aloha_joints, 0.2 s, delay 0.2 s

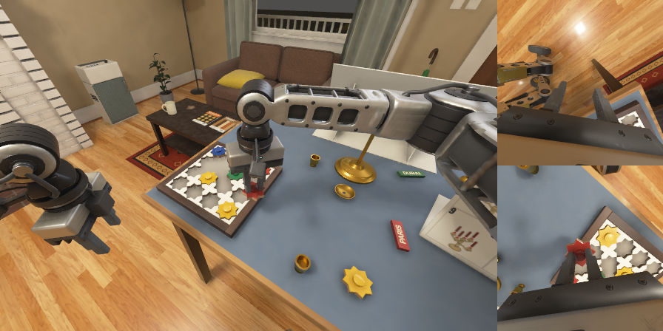R joints 86 30 -87 103 87 -92 69, 420 -83 97, 0 0 -100, -7 100 0, 20. L joints 75 61 -78 124 -97 93 150, 360 229 83, 0 0 -100, 100 -4 0, 50. Torso joints 362. Base. Camera 122 -15 441, 73 -13 -67, -18 -98 0
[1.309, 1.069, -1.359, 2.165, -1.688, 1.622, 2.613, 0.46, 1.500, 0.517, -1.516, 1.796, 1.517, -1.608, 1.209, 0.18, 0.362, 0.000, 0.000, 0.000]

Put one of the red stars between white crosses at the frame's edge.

[1.309, 1.069, -1.359, 2.165, -1.688, 1.622, 2.613, 0.46, 1.491, 0.211, -1.513, 1.483, 1.486, -1.601, 1.197, 0.00, 0.362, 0.000, 0.000, 0.000]
